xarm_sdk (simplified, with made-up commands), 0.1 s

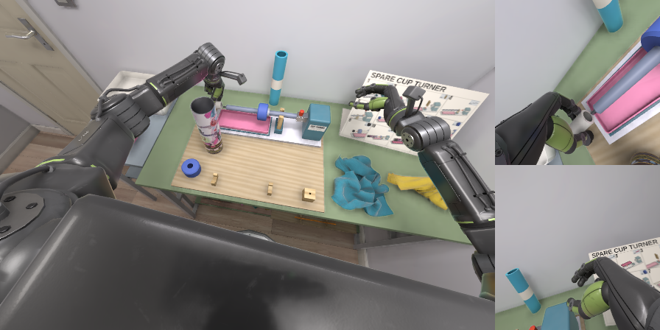R 616 -210 991, 44 71 -55, 89 -41 19, 29, tips 15 25 125, 24 68 126, 6 69 125, -10 41 66, -21 39 59. L 600 288 863, -33 24 -91, -94 -7 32, 23, tips 15 -28 124, 24 -64 126, 7 -67 125, -10 -43 56, -22 -42 51. Base. Head 14 62. Camera 86 16 1399, 46 12 -88, 25 -97 0
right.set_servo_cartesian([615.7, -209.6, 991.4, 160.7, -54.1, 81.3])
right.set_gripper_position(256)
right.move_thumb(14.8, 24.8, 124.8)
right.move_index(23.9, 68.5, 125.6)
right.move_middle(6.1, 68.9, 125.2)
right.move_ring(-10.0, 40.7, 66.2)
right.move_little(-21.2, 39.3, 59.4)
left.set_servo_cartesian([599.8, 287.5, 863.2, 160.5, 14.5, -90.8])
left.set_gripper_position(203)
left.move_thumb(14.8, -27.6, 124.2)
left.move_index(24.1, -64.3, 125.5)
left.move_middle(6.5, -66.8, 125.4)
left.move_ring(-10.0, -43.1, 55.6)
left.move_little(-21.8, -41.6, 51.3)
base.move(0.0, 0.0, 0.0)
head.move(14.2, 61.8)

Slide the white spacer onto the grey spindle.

right.set_servo_cartesian([615.9, -209.6, 991.3, 160.7, -54.1, 81.3])
right.move_thumb(14.6, 24.9, 124.8)
right.move_middle(6.1, 69.3, 124.8)
right.move_little(-20.9, 39.3, 59.6)
left.set_servo_cartesian([599.9, 285.7, 863.0, 160.4, 14.7, -91.1])
left.set_gripper_position(74)
left.move_thumb(16.5, -45.2, 119.5)
left.move_index(22.7, -55.0, 122.8)
left.move_middle(6.0, -57.8, 122.3)
left.move_ring(-10.1, -43.5, 55.3)
left.move_little(-21.4, -41.5, 51.3)
base.move(0.1, 0.0, 0.0)
head.move(14.2, 61.6)
